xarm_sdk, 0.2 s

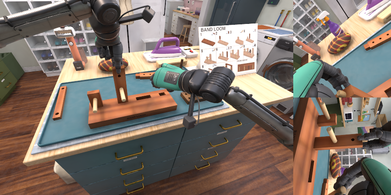R 537 -90 140, 75 -8 -66, 30 92 24, 5, tips 15 36 124, 24 54 126, 7 57 125, -10 43 56, -22 42 51. L 568 67 199, 0 -1 -100, -97 -22 0, 13, tips 15 -29 124, 27 -57 125, 6 -57 126, -10 -43 56, -22 -42 51. Base. Head -4 33. Camera 145 -6 415, 76 -6 -65, -7 -100 1
right.set_servo_cartesian([537.1, -89.8, 139.9, 160.1, 45.7, 147.3])
right.set_gripper_position(43)
right.move_thumb(15.5, 35.6, 123.8)
right.move_index(24.3, 53.5, 125.6)
right.move_middle(7.0, 57.4, 125.4)
right.move_ring(-10.4, 43.2, 55.6)
right.move_little(-22.2, 41.8, 51.1)
left.set_servo_cartesian([568.0, 67.4, 199.2, 179.7, -0.2, -77.1])
left.set_gripper_position(118)
left.move_thumb(15.0, -29.1, 124.1)
left.move_index(27.2, -57.4, 125.0)
left.move_middle(6.4, -57.5, 126.0)
left.move_ring(-9.8, -43.0, 55.7)
left.move_little(-22.0, -42.2, 51.1)
base.move(0.0, 0.0, 0.0)
head.move(-3.8, 33.1)

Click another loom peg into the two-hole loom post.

right.set_servo_cartesian([519.4, -58.0, 146.2, 160.3, 57.3, 155.5])
right.set_gripper_position(0)
right.move_thumb(17.3, 56.0, 115.4)
right.move_index(21.1, 42.4, 120.5)
right.move_middle(5.9, 45.9, 120.0)
right.move_ring(-10.7, 43.6, 55.3)
right.move_little(-21.8, 41.9, 51.3)
left.set_servo_cartesian([567.9, 66.9, 197.8, 179.6, -0.2, -77.3])
left.set_gripper_position(1)
left.move_thumb(19.5, -72.2, 102.1)
left.move_index(19.8, -37.6, 115.6)
left.move_middle(4.2, -34.6, 112.7)
left.move_ring(-10.1, -42.6, 55.8)
left.move_little(-21.5, -41.7, 51.1)
base.move(0.2, 0.1, 0.0)
